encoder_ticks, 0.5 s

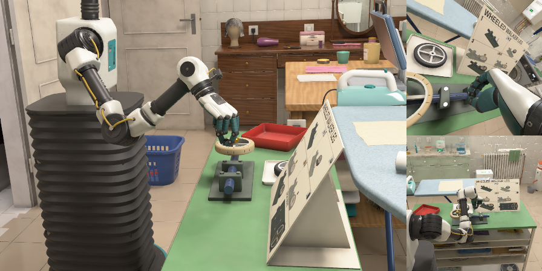R joints 36 27 100 10 -98 27, 550 -422 146, -1 0 -100, 87 -50 -1, 8, tips 15 36 124, 24 57 125, 6 59 125, -10 43 56, -22 42 51. Torso joints 281. Base. Camera 726 -1840 588, -16 94 -29, 99 15 -4
2459,2357,3188,2158,929,2355,8,15,36,124,24,57,125,6,59,125,-10,43,56,-22,42,51,281,0,0,2048

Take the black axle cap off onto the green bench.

2459,2552,3037,2351,1077,2321,0,16,53,117,22,49,121,5,49,120,-10,43,56,-21,42,51,281,0,0,2048
